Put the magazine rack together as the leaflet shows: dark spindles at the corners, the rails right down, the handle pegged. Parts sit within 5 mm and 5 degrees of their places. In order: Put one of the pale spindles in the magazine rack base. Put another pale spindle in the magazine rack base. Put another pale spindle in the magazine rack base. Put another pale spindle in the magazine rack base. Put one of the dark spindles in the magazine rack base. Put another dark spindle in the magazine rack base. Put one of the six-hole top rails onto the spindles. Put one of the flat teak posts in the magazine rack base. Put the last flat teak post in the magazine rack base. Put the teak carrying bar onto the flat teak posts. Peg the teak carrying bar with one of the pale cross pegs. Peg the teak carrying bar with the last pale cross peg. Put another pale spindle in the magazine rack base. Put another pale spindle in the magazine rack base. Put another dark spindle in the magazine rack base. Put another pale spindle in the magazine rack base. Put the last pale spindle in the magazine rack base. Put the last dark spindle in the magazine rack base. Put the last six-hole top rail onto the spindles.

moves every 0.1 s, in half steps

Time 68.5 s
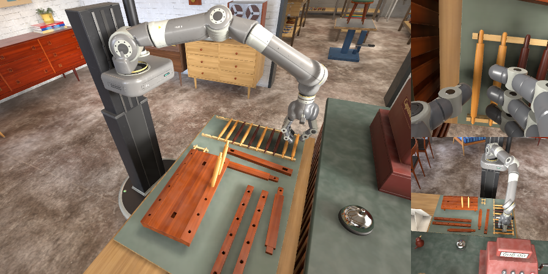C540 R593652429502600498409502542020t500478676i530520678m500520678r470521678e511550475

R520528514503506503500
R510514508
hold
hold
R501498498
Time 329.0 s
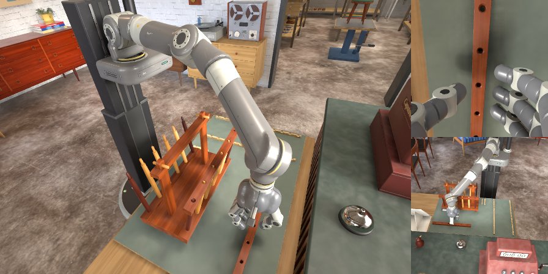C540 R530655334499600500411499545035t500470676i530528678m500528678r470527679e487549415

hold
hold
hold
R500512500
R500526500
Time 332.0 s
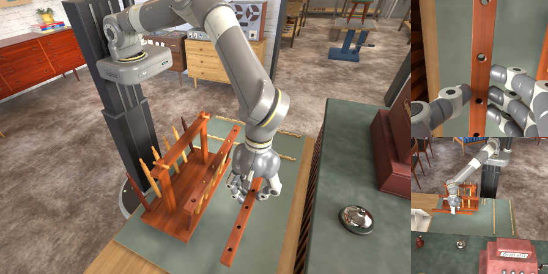C540 R526624340502600499410502544019t500478675i530520678m500520678r470520678e491522425

R462408526499498497500
R455410528500498496500
R450412530500500496500
R443416530499500497500
R438424532499498497500
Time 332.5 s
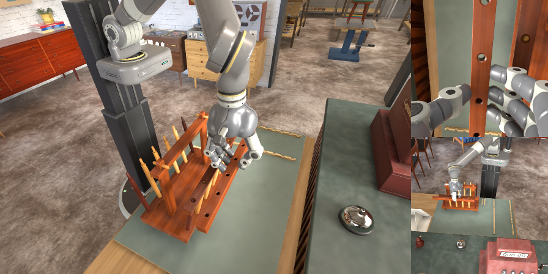C540 R513600348507600497410508543019t500478675i530520678m500520678r470520678e484496437

R432430536500498496500
R425438538
R420444540499500497500
R419454544499500497500
R415464547499500497500
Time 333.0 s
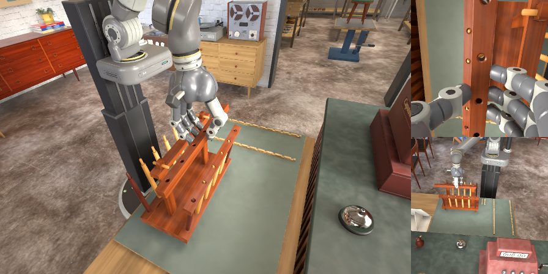C540 R492585360512599495410513542019t500478675i530520678m500520678r470520678e470475449

R412478550499500497500
R411490551499500497500
R414504555499500497500
R416518555499502497500
R424534556499502497500
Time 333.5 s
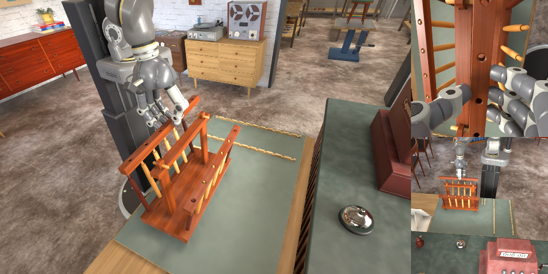C540 R468586375516598492411518543019t500478675i530520678m500520678r470520678e451461459

R431546555
R443556548
R459560540
R476550523
R490534509
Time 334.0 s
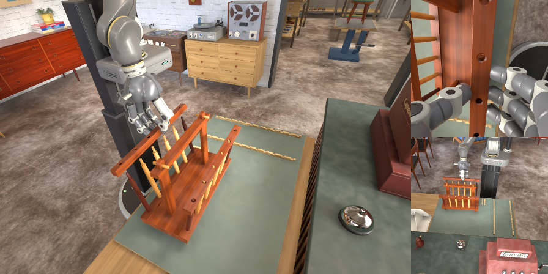C540 R456601385516598492411518543019t500478675i530520678m500520678r470520678e447460457

R499516504
hold
hold
hold
R501506498499500502500
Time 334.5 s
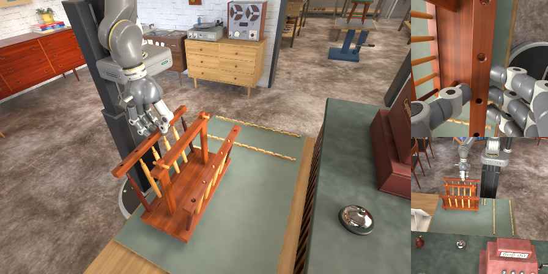C540 R456602385516598492411517543019t500478675i530520678m500520678r470520678e448460456

R503512497500500504500
R505516498
R505518498
R503520499
R503520499
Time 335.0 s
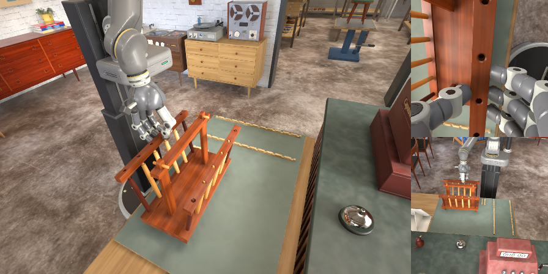C540 R457608385514599493411515543019t500478675i530520678m500520678r470520678e452463453

R503518499
R503514499
R502508501
hold
hold
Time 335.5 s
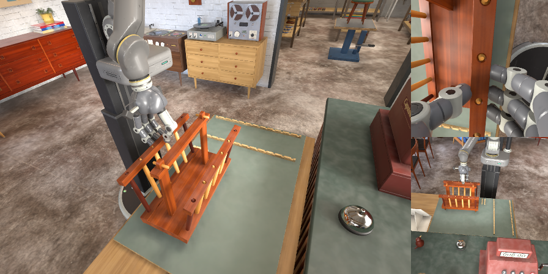C540 R458610385514599493411516543019t500478675i530520678m500520678r470520678e454465451

hold
Rt500516494i500490497m500491497r500490497
R500502500t500506498i500497499m500497499r500497499
Rt500499500i500501500m500501500r500501500
Rt500498500i500502500m500502500r500502500
Rt500497500i500503500m500503500r500503500
R500500500t500496500i500504500m500504500r500504500
R498490499t500492500i500508500m500507500r500508500
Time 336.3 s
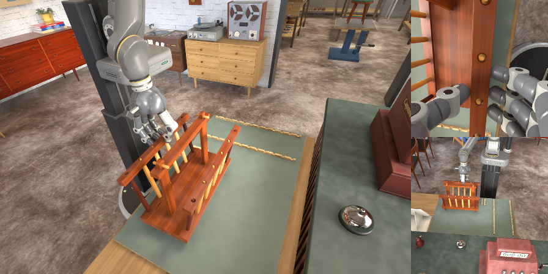C540 R458611385514599493411516543026t500475676i530523678m500523678r470523678e454465451

R497476501t500494500i500506500m500506500
R494458504
R492440505
R489424506
R489416506
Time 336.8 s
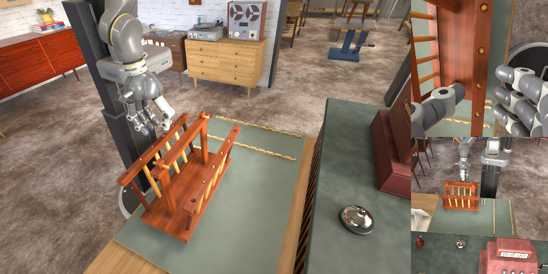C540 R456597386514599492411516543038t500469676i530529678m500529678r470530679e445458461

R490420505
R490430505
R492450503
R495470502
R500488500
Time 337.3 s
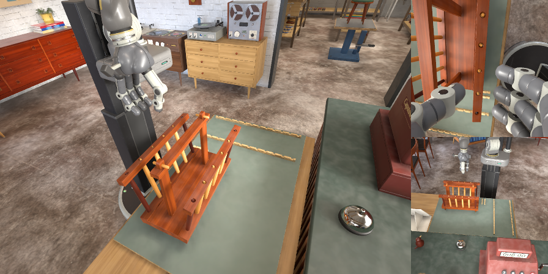C540 R453580387514599492411516543038t500469676i530529678m500529678r470530679e427453469

hold
hold
hold
R503486499
R512474496496500499500
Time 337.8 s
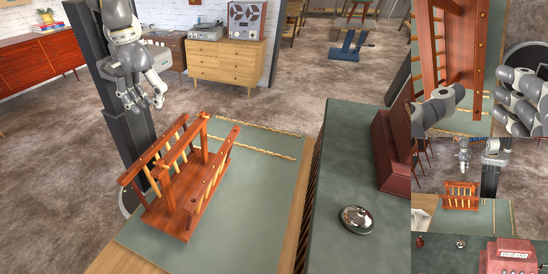C540 R454579387514599492411516543038t500469676i530529678m500529678r470530679e426453470

R537468487490498494500
R563470477484498487500t500504501i500495500m500495500r500495500
R581480474478496485500i500494500r500494500
R592490473472494483500t500505500i500494500m500495500r500494500
R597494478471492480500t500504499i500498499r500497499
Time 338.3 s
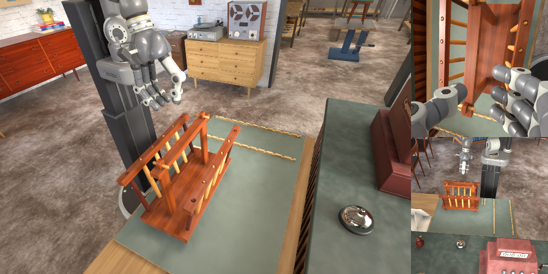C540 R472572380525594476412532536030t500472676i530524678m500525678r470525679e420452471

R596496479470490482500t500511496i500494498m500494498r500494498
R596500486469488486500t500504499i500498499m500498499r500497499
R595500492470488488500t500507498i500496499m500496499r500496499
R585500501471488493500t500497502i500502501m500502501r500502501
R572502507471488497500m500502501r500502501
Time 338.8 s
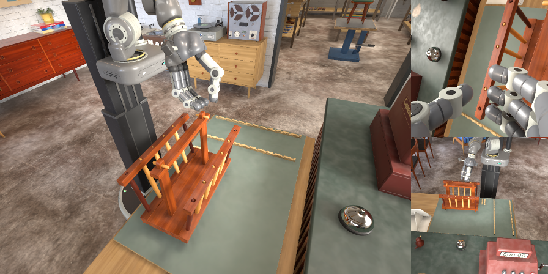C540 R499572377539581456414549515018t500479674i530520677m500521677r470520677e431453472

R567504515472490500500m500502501
R565512527471490504500e528506500
R563520537469492509500e540508507
R552526544469494514500t500499500
R539536549469496518500
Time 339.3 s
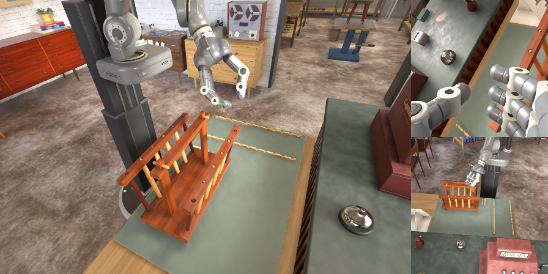C540 R516576384538569439410544494024t500476676i530522678m500523678r470522678e442456474

R527544551469500520500
R519552550469502520500
R513560550470504521500
R507564548470506521500
R502566544470508521500
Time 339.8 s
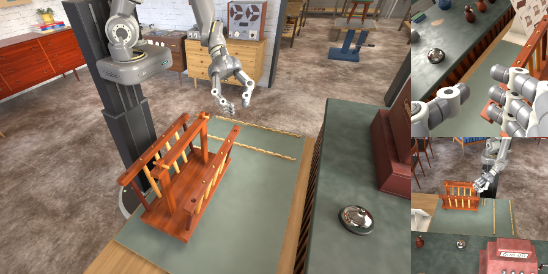C540 R521591397524555420403522486024t500475676i530522678m500523678r470522678e468468488

R500570543470508521500
R497574540471510519500e595598554
R495574535471512519500e584598526
R492574525473512520500e577606523
R493574523474512518500e569616531
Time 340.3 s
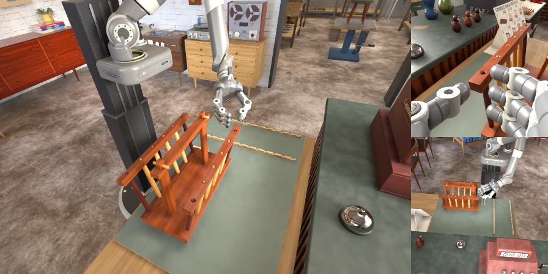C540 R520610407507533406400500492024t500475676i530522678m500523678r470522678e493495501

R492574521473512515500e564622518
R490578513472512517500e558628501
R488582498475512516500e548636499
R488576487479510511500e534628500
R490550481486506508500e519584495
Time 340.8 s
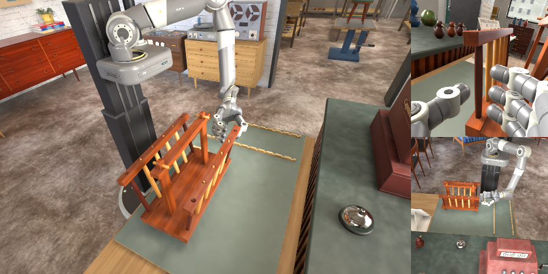C540 R517631409493509401401485506024t500475676i530522678m500523678r470522678e507531503

R495524479495502502500e508544495
R498508484e503514497
R500500496500500500500e501502498
Re500494496
hold
